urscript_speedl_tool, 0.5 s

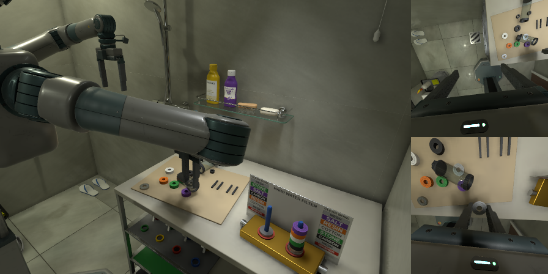R -54 545 775, 0 100 0, 75 1 -66, 40. L -420 233 1082, 0 100 0, 82 0 -57, 128. Base. Camera 678, 0 41 91, 100 -1 0

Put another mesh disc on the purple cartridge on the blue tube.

speedl(in_tool([0.035, 0.239, -0.058, 0.00, 0.00, 0.00]), a=5) # right
rq_move(181) # right
speedl(in_tool([0.000, 0.000, 0.000, 0.00, 0.00, 0.00]), a=5) # left
rq_move(0) # left
set_base([0.000, 0.000, 0.000])
